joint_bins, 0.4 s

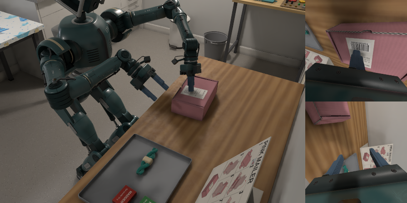R joints 96 41 -87 124 -136 82 -10, 520 -105 994, 82 8 -57, 57 6 82, 80. L joints 109 36 -116 90 109 -49 35, 568 115 895, 28 -37 -88, 24 92 -31, 0. Torso joints 292. Base. Camera 977 -895 1682, -41 66 -63, 85 53 0

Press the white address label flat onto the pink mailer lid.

128 128 128 128 128 128 128 185 131 130 129 132 127 126 131 0 128 128 128 128
